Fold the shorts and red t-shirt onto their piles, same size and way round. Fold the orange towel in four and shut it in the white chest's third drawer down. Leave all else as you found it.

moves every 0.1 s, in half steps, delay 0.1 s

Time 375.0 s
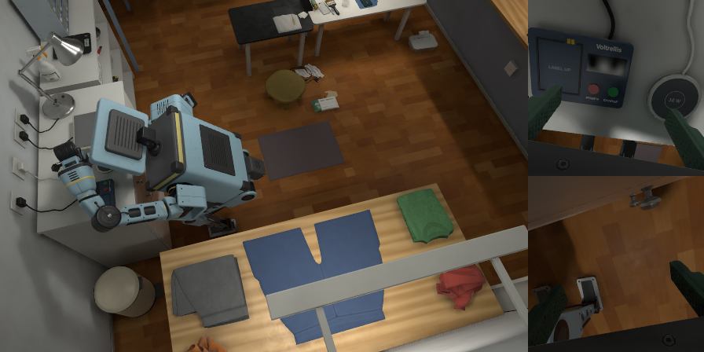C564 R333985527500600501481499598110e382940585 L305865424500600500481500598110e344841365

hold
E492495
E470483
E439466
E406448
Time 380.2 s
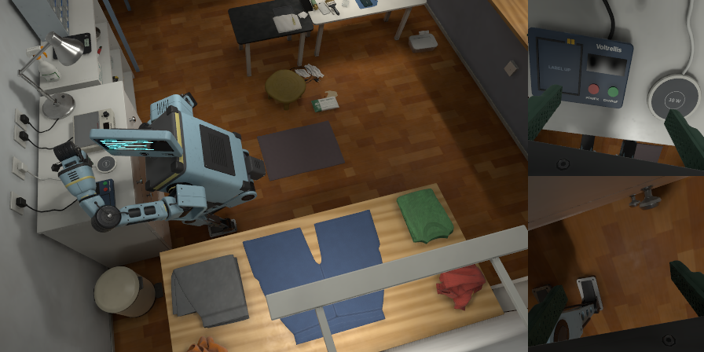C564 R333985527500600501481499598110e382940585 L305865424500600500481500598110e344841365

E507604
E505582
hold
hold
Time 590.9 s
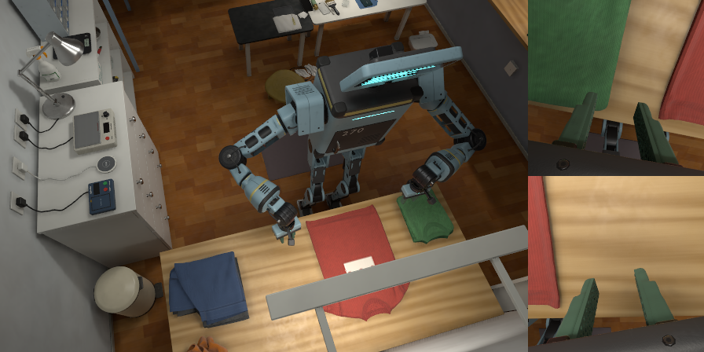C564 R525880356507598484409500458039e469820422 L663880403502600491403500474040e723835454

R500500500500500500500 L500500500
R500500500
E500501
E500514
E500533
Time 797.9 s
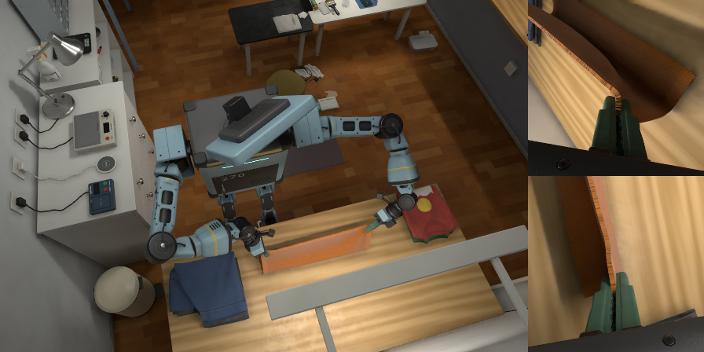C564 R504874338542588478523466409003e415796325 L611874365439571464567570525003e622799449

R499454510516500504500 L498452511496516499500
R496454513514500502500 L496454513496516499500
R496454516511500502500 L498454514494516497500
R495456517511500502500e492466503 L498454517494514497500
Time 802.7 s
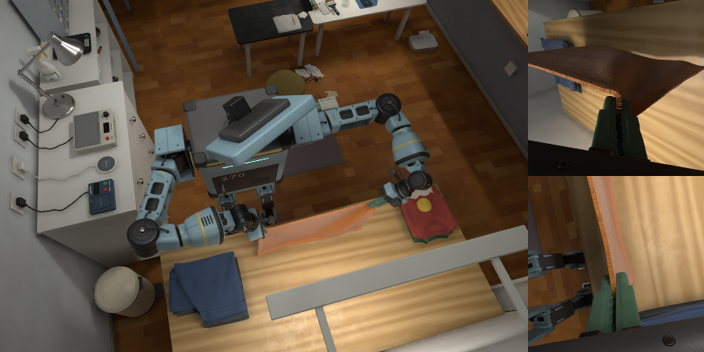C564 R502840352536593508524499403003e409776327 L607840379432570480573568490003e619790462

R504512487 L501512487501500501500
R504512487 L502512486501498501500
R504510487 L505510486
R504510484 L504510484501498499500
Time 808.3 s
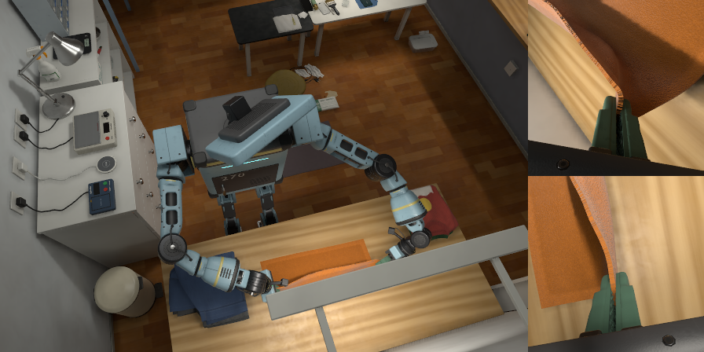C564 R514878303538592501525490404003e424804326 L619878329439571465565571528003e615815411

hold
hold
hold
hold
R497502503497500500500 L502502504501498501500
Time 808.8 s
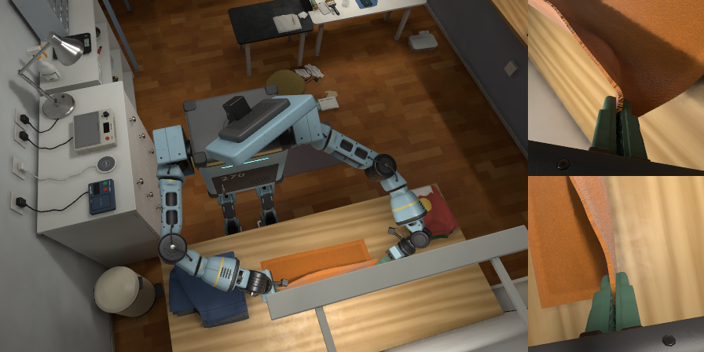C564 R514878303538592501525491404003e424804326 L619878329439571465565571528003e615815411

R496506507493500499500e494488497 L500504508501496501500
R496508510491500498500 L499506513501496501500
R493508510493500499500 L499508513501496501500
R493508510492502500500 L501510514501494501500
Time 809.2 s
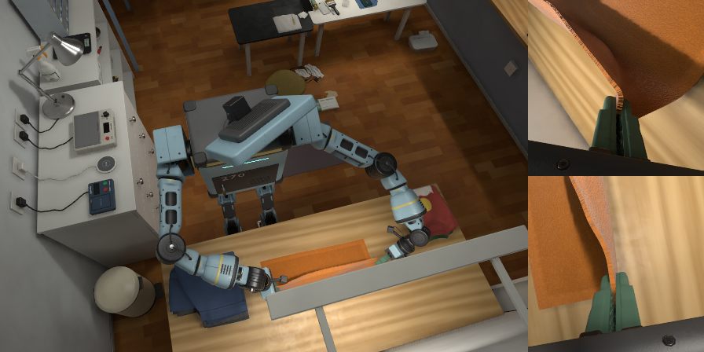C564 R514879304539592497525486404003e423803325 L619879331439571464564571530003e616815413

R495510512490502499500 L499510516
R493512513489500498500 L501510517500494500500
R493512513489500498500 L499512518501494501500
R494512516487500499500 L499514518501494501500
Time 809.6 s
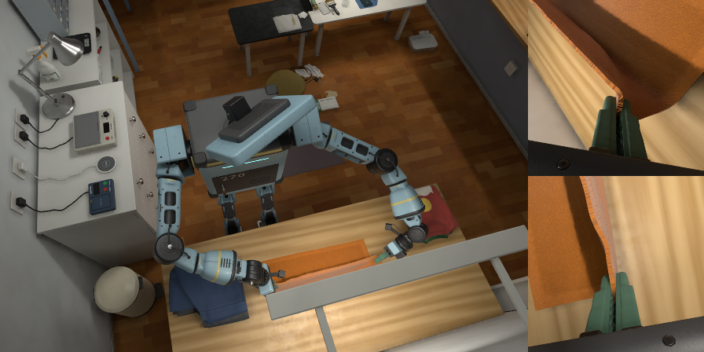C564 R512881307540591490524479405003e421802325 L619881334440570462562571533003e617816418

R494514516487500499500 L498514517501494501500
R494514516487500496500 L496514519503494500500
R494516516487502496500 L497516521503492500500
R492516517486502498500 L497516521501492501500
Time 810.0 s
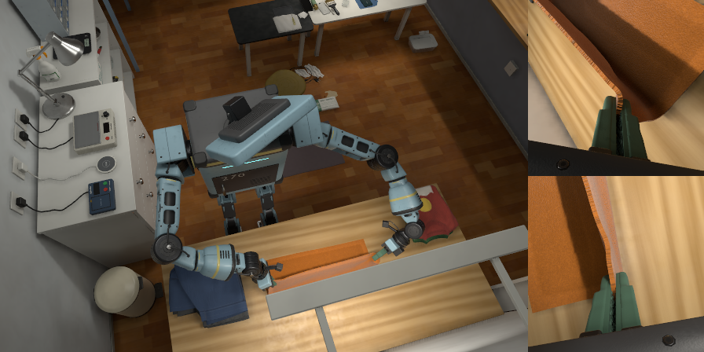C564 R511884310542589482523470407003e419803325 L618884338441571461561571537003e618816422

R494516519486500498500 L497518521501492501500
R495516517486500498500e496514502 L496518519501492501500
R494520519487500499500 L495518520501492501500
R494520519489500498500 L495520520501492501500
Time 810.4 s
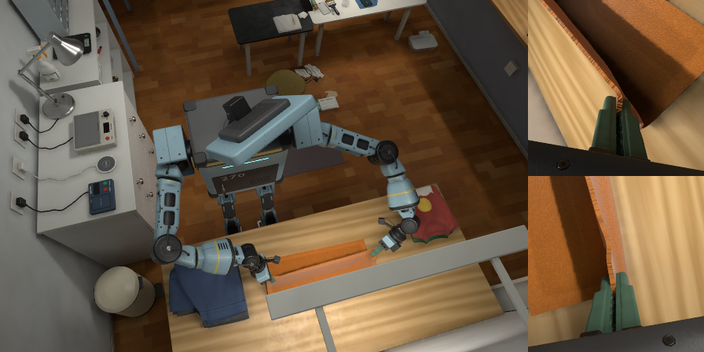C564 R510888314543586473522461411003e418806325 L617888342443570458557571541003e619815428

R494520519487502496500 L495520520501490501500
R494520519486502498500 L497520521501490501500
R494518519486500498500 L495518520500492500500
R494518519486500498500 L495520520500492500500
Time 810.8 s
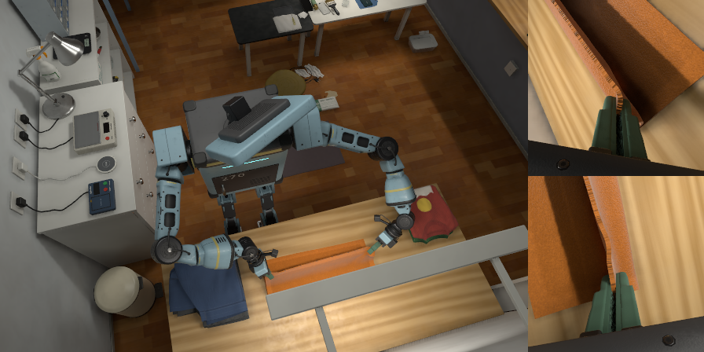C564 R509892319544582465521452415003e416812327 L616892347445570455554571545003e620815432

R494520519486502498500 L497518521503492500500
R494520519487502499500 L494518521503492500500
R495518517487502499500 L495518523501492501500
R495518517487502499500 L497518521501492501500
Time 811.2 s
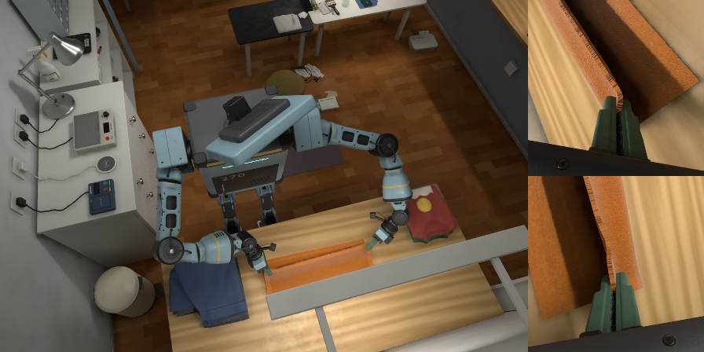C564 R507897323545578457520444420003e416819328 L615896351448571452551571549003e620814436

R494518519487502499500 L495516520501492501500
R495518517487502499500 L495516517500494500500
R495516517487502499500 L496518519500494500500
R496516516489502500500 L496516516501492501500
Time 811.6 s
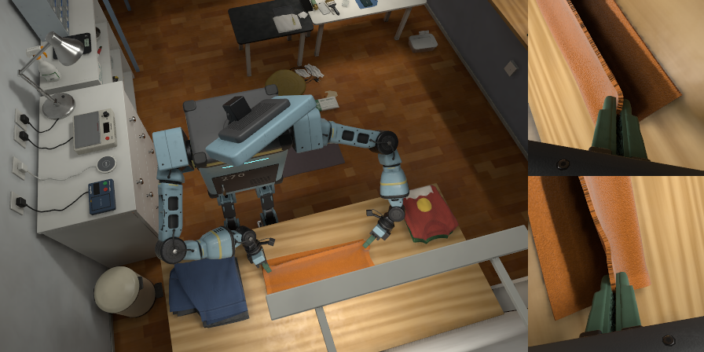C564 R506900327545574449519437425003e417825331 L614900355450571450549571551003e620814440

R495516514489502500500 L496516516501492501500
R496516513490502499500 L496516516501494501500
R496514513492502500500e509514508 L498516514501494501500e502496504
R498512511492502500500e510512507 L498514511500492500500e501494501
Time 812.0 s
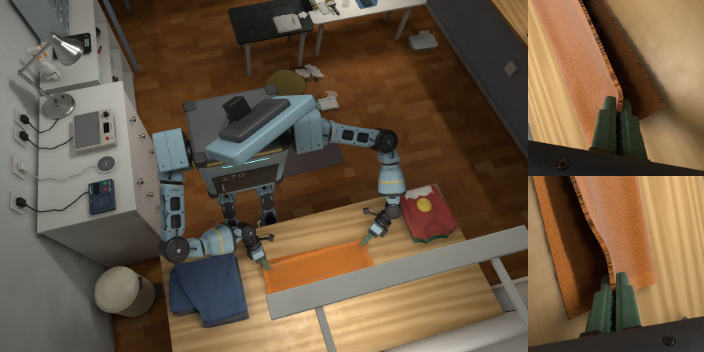C564 R505904330544570444518432429003e418830333 L613904358452570448545571554003e620814442

R498512509e507514507 L499512510500494500500e502498504
R496514510494502500500e505516507 L498514511501494501500
R496510507494502500500 L498512509
R499506504 L500504503500496500500
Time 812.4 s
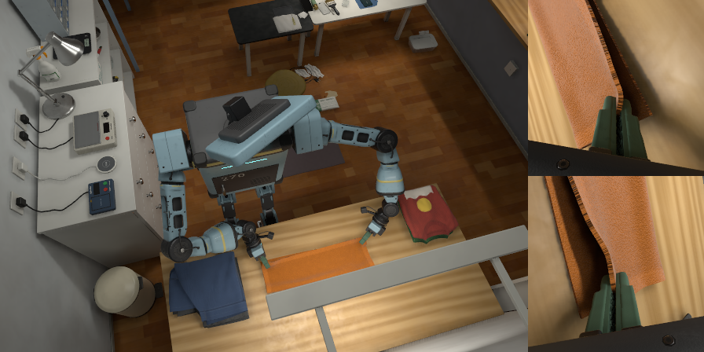C564 R505906332544567440517428432003e420833335 L612907361454570446542571556003e620814443

hold
L501500501
hold
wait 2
R500498500500500500510 L500500500500500500510
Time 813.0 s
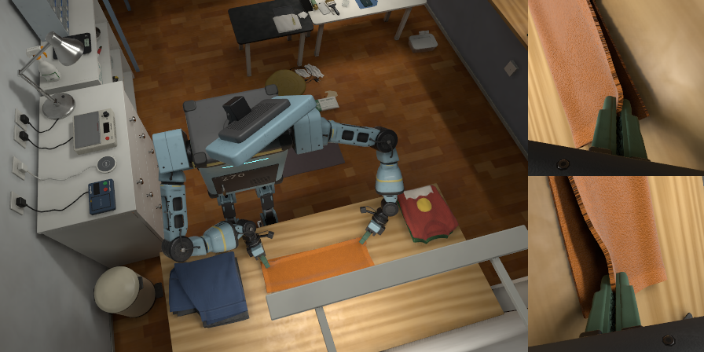C564 R505907332543567440517428433003e420834335 L612907361454570445542571557003e620814443

R500496500500500500516 L500498500500500500516
R499496501 L501496501
R496498504 L502496504
hold
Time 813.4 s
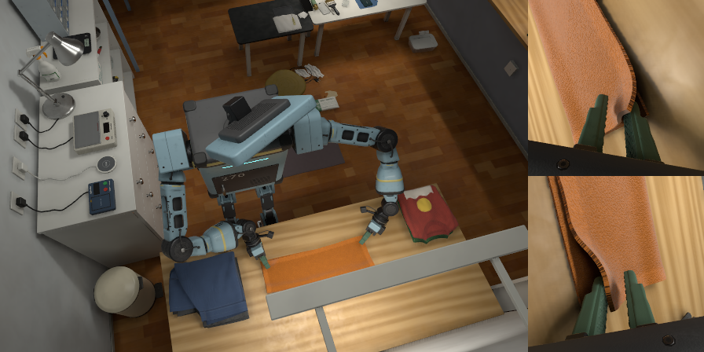C564 R505906333543567440517428433019e420834335 L613906361455570445542571557019e620814443

R499500501 L501500501
R496498504 L504500504
R492498512 L507500510
R488500516 L513500515
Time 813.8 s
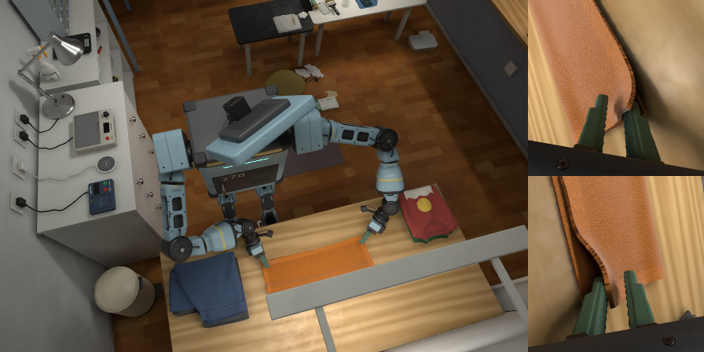C564 R504906334543567440517428433019e419834335 L613906362454570446542571557019e620813444

R487500520 L515498516
R485500522 L515500519
R484500523 L515500519
R482502522 L516500518
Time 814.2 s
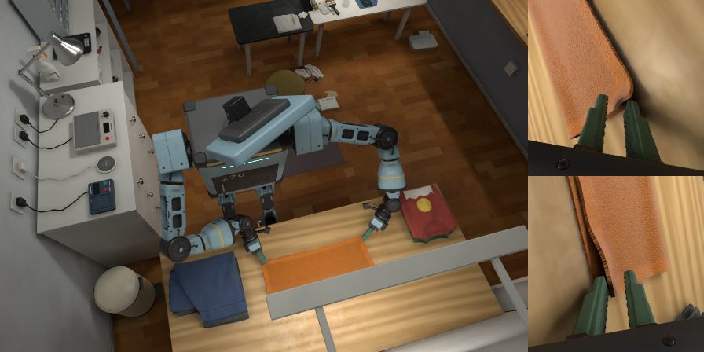C564 R501906338543567440517428433019e418835336 L616906366454570446542571557019e620812445

R484500520e496504502 L515498516
R485492522e497498500 L513492518
R488484519 L513484518
R492488509 L510486510
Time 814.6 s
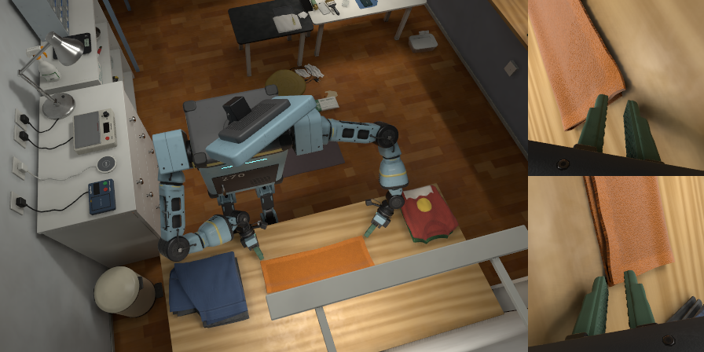C564 R497905343544567440517428433019e416836336 L620905370455570445542571556019e621811447

hold
R500500500
hold
R500498500 L500498500500502500500
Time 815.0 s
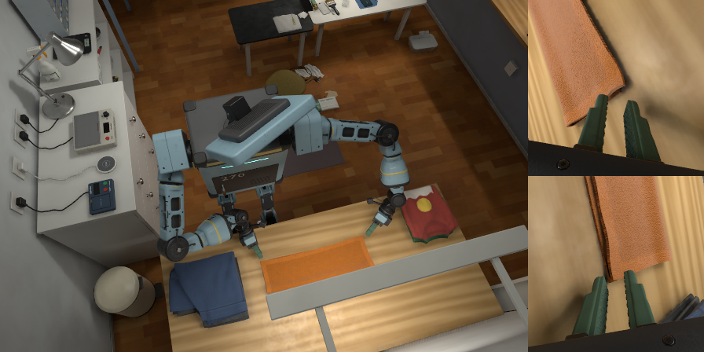C564 R497904343543567440517428433019e415836336 L620904370455570445542571557019e621809448

R497490500 L499490499501506496500
R493480499501502501503 L499480499500510492503
R490472496 L497472497500514489500
R488472495 L497470497501514490504
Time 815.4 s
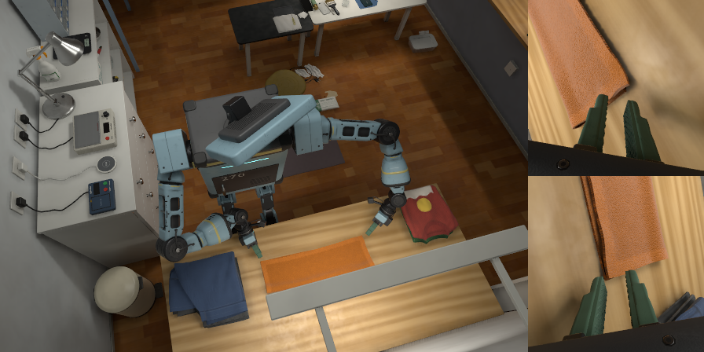C564 R496901343543567440517429432022e415835336 L620901370455572448548569554022e621808448

R489472498500500503500 L497470494501516490500
R489472498502502504500 L497472497500516489500
R488472495e494478489 L496474496498518487500
R488474495501502501504 L494476495498518487503
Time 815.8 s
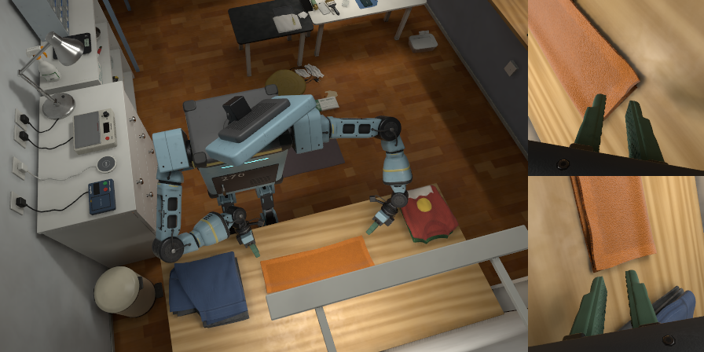C564 R493895343541569440517429431022e412831334 L619895370455576453560564548023e621804450

R488478495503504500500 L495478493500520489500
R490482496506506497504 L495482493500520489500
R491482495507506495500 L491486492498522487500
R490484493505508494500 L488486492497524489503
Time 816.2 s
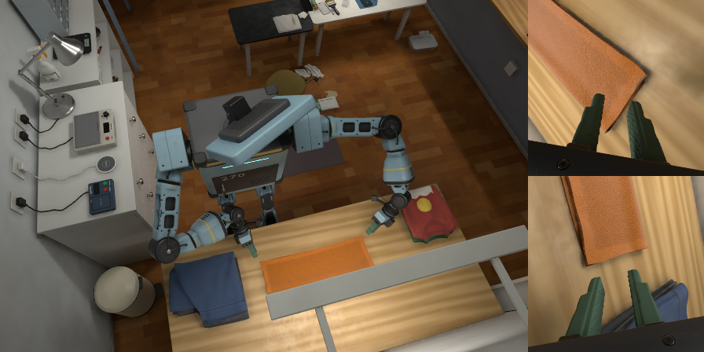C564 R491890342540570441515431429027e410828332 L618890368456580459572559537026e622802450

R490484493505510494500 L487486491497524489500
R490486493508510494500 L487486491497524489500
R491486492508510494503 L485486489495526487500
R493486490507510493500 L485488489497526486504
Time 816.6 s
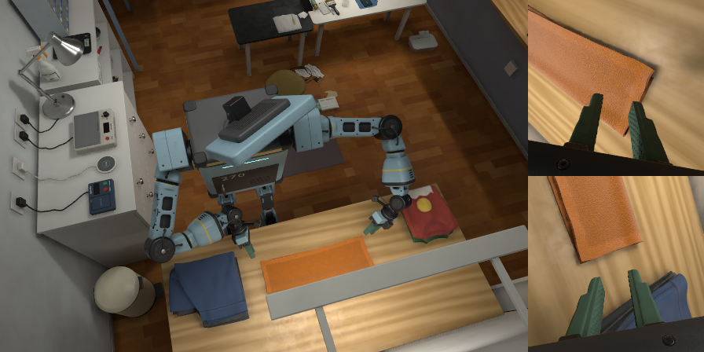C564 R489887340539571442506435424030e406827332 L615887366456583465582553522029e622802449

R493488490507510493500 L483488489497526486500
R493488490508510491500 L481488488497528486500
R490490490508510491500 L480490487495528487500
R491490489508510494503 L480492487497528486504
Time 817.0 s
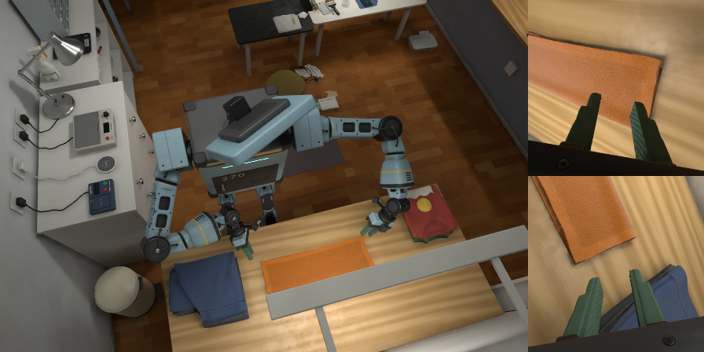C564 R487884338539572443497439421030e402826333 L612885364459586471590544502033e622802448

R492488488508510494500e486490498 L480492487497530486500
R492488488508512491500e484490499 L478492485497530486500
R491490489508512491500 L478494485497530486500
R491490489508512491500 L478494485495530485504
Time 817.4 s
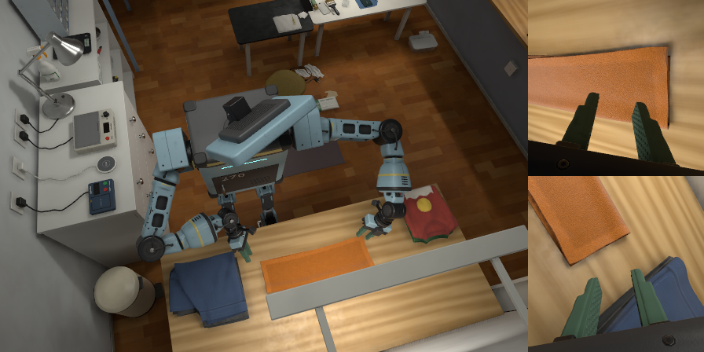C564 R485882336538574444487444418033e398824333 L607883361462590478592534481037e622804445

R491492489510512493500 L480498487497530486500
R491492489510512493503 L480500487497532486500
R490492488508512494500 L481502488498532487500
R490490488507512493500 L478502488497534489504
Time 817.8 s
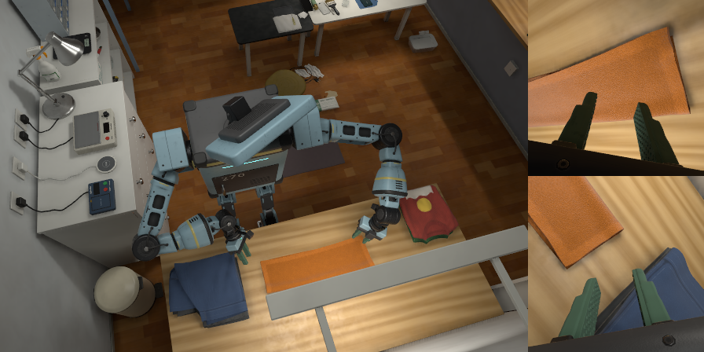C564 R483880333537575446476451416036e394823334 L603883358468593483588523459041e622806441

R487490488507514493500 L478500488498534490500
R487492488508514494500 L478500488500534489500
R490492488508514494500 L478502488500534489500e497506470
R490492488508514494503 L477502487498534490504
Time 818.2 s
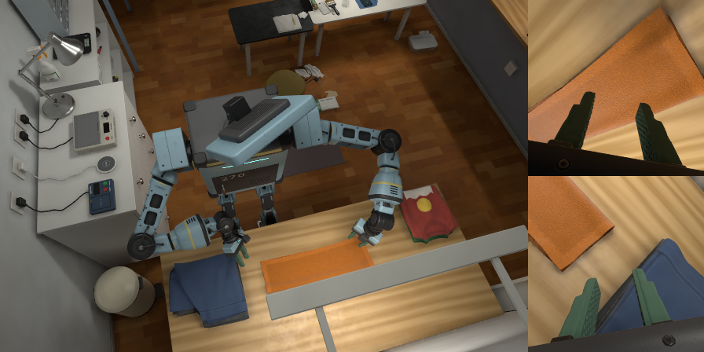C564 R481878331535577446465458416036e390823335 L598883355472595490576516438045e621809436

R488492486507516493500 L480502487498534490500
R488492486507516493500 L478502488500536489500
R488492486508514494500 L478502488500536489500
R488492486508514494500 L478502485498534490504
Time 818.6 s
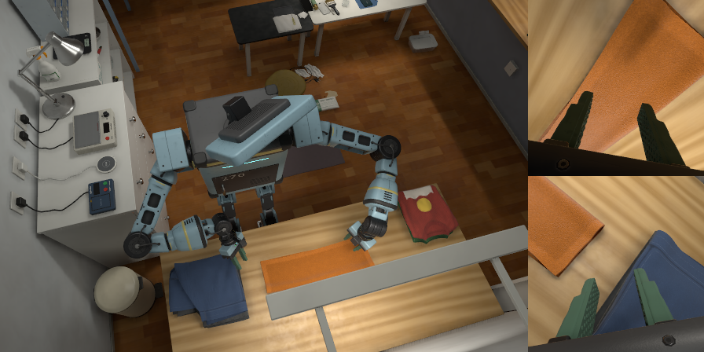C564 R478876328533578447454464419039e387822336 L593883353478597495559509419049e620811429

R488492486507514493500 L478504485498534490500
R488494489508514494504 L478504488498536487500
R490494488508514494500e492490500 L478502488498536487500
R490494488507514495500 L480502487498534490504
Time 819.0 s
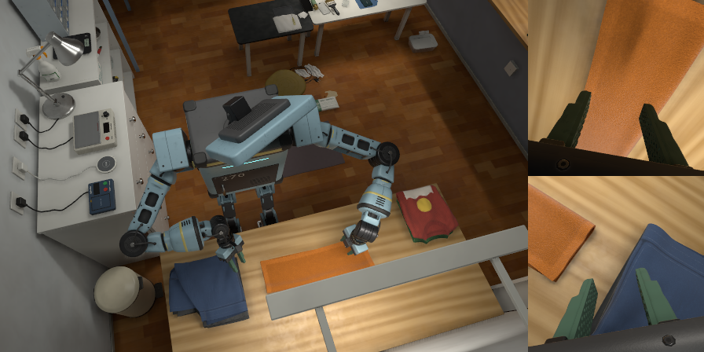C564 R476875325532579448444472422043e384822337 L589884350486599499536504407053e619813423

R488494486507514495500 L480502487498534490500
R488494486508514494500 L478504488500534489500
R490494488507514493500 L478504488500534489500
R490496490507514493503 L481504488498534490503
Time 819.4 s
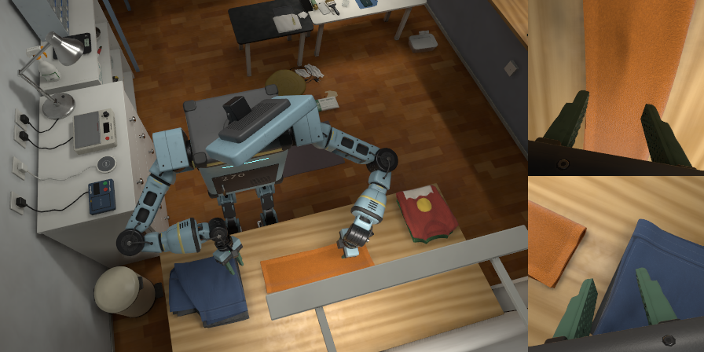C564 R473873322529581449435478427043e382820337 L584885347493600501511501401057e617815418

R490496488507514493500 L481502488498534490500
R490496488507514495500 L481502488500534492500e492498476
R490496488506514497500 L480504487498534496500
R490496490504514496500 L481506488499532499500
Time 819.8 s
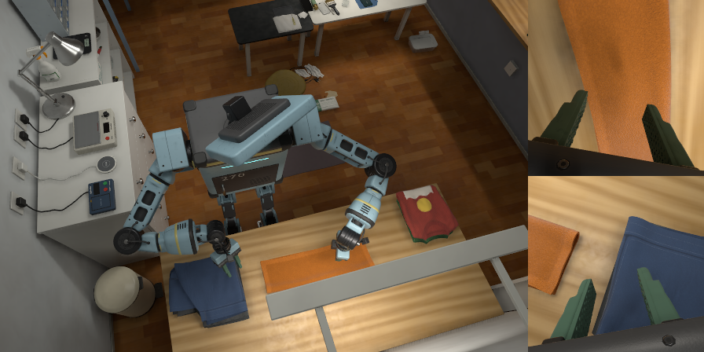C564 R471872320528582450427485434046e380820338 L580885345500600500485500401060e615816412

R490498490503514497500 L480508489500534500500
R490498490503514497500 L480506489500534500504
R491496489503514497500 L480508489500532500500
R491498489503514497500 L481510491501532501500
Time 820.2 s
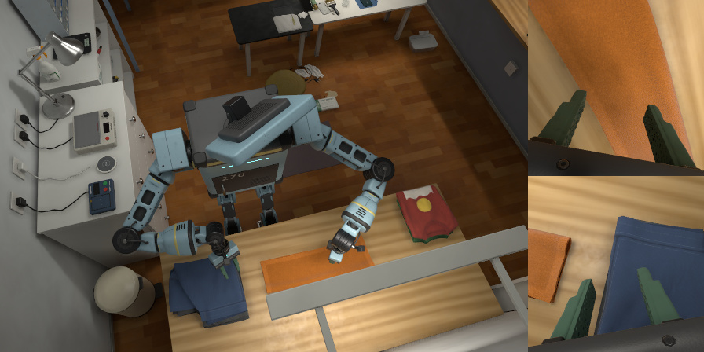C564 R469872318525583449420488442046e379820339 L576887342500600500461500408064e613817409

R491498489501512496500 L483510492501530501500
R490498490501512496503 L481512491500530500500
R490496490503512497500 L481512491500530500500
R491496492503512497500 L483512492500530500500
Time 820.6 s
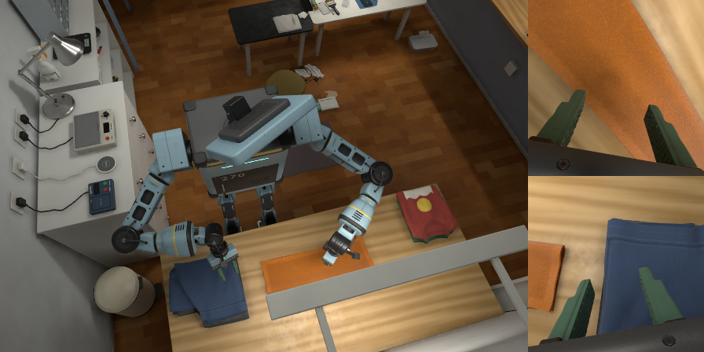C564 R467871315522583448414491449049e378820339 L572889340500600500441500419064e611819405

R491498492503512497500 L484512491500530500503
R491498492503512497500 L486514492500528500500
R494498492503512497500 L486512492500526500500
R493498493503510497500 L486512492500526500500e492500485
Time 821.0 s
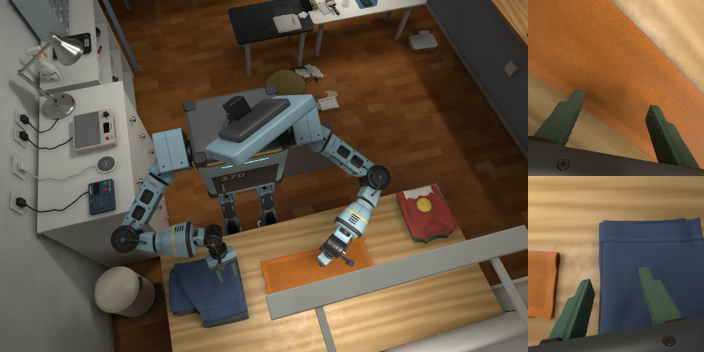C564 R465870313519583448410494457049e378820340 L568892338500600500425500434067e609820402

R493500493501510499500 L486512492500526500500e491498483
R493500493501510499500 L486512492500524500500
R495498493503510497500 L487512493500524500500
R493500493503510497500 L487514496500524500503
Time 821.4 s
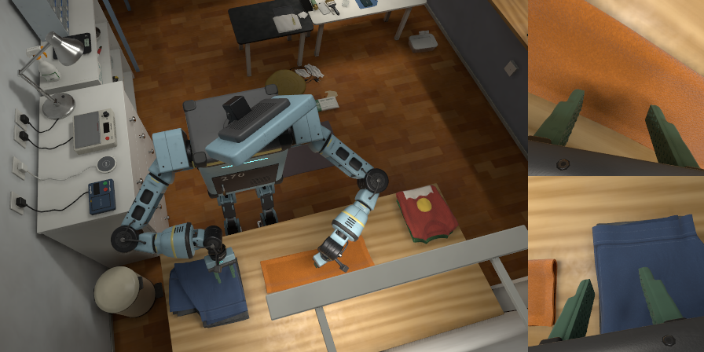C564 R463870312517584448407496464049e378820340 L565895337500600500414500449067e607821399

R493498493501510499500 L487512493500522500500
R494498495501508499500e500494497 L488510495500520500500
R496500496501508499500e500494497 L488510495500520500500
R494500495501508499500e499498499 L490510496500518500500
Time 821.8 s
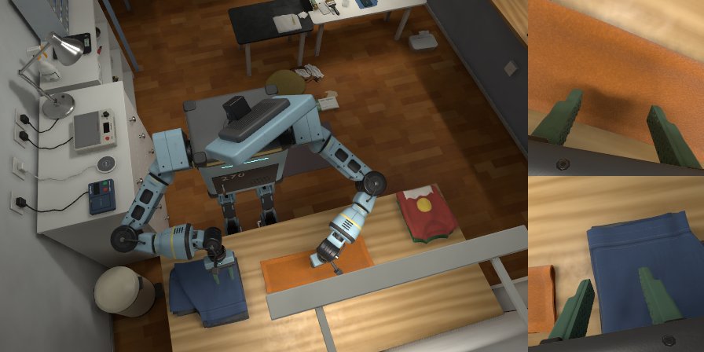C564 R462870311514584448404498471049e377820340 L563897336500600500407500464070e605822397

R496500496501506499500 L490510496500516500500
R496500496501506499500 L493508496500514500500
L496504496500510500500
hold
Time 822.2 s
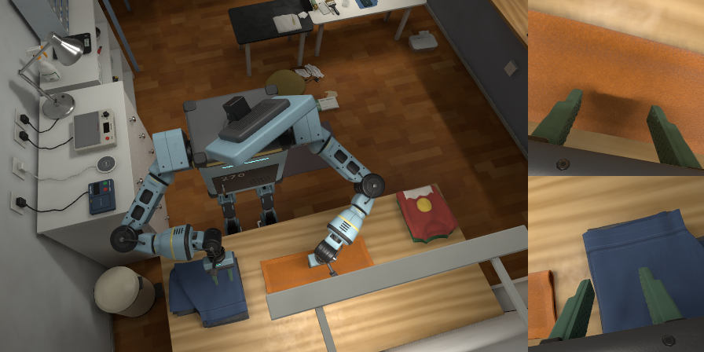C564 R461870310513585448403500476049e377820340 L561899335500600500403500475070e604823395

hold
hold
L500518500
L500536500
L500544500
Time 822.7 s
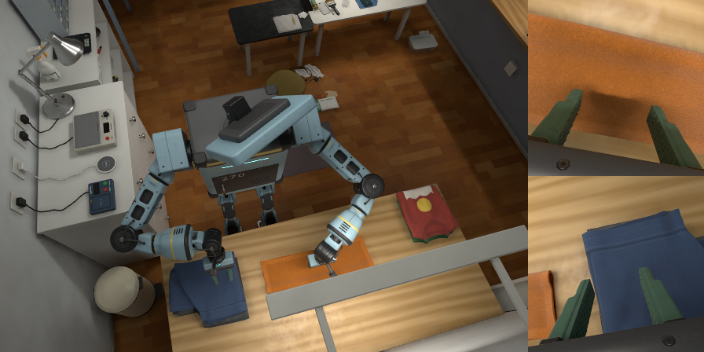C564 R461870310513585448403500475049e377820340 L561900335500600500403500476070e603824395

L501540499
L501524499
L500508500
hold
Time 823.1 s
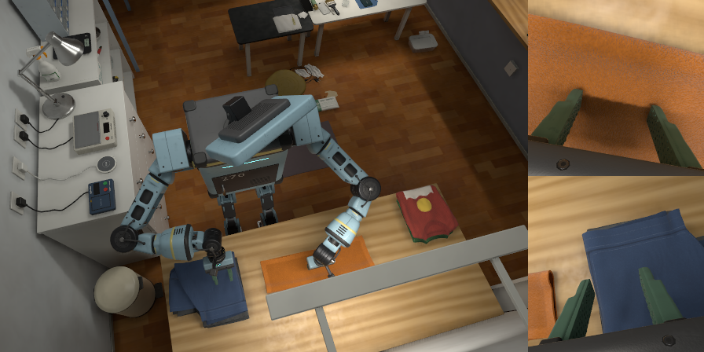C564 R461870310513585448403500475049e377820340 L561908335500600501403500476070e601827394

hold
hold
L500504500
L500508500
L500510500
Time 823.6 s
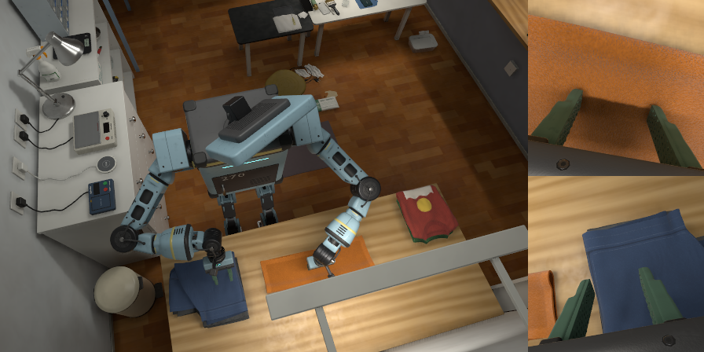C564 R461870310513585448403500475049e377820340 L561909334500600500403500476070e601827394

L500508500
L500508500
L500510500
L500510500
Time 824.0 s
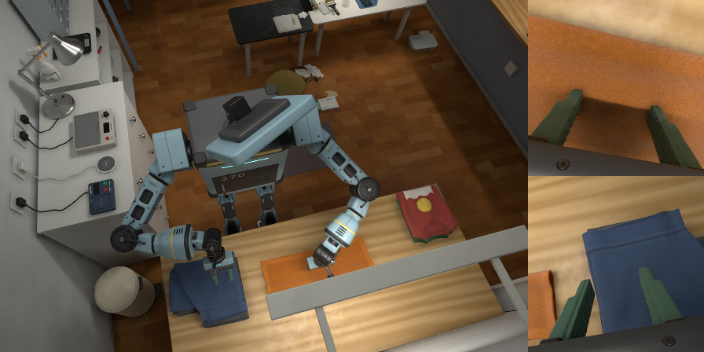C564 R461870310513585448403500475049e377820340 L561911334500600500403500476070e601828394

hold
L500508500
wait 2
L501508501499498499490
hold
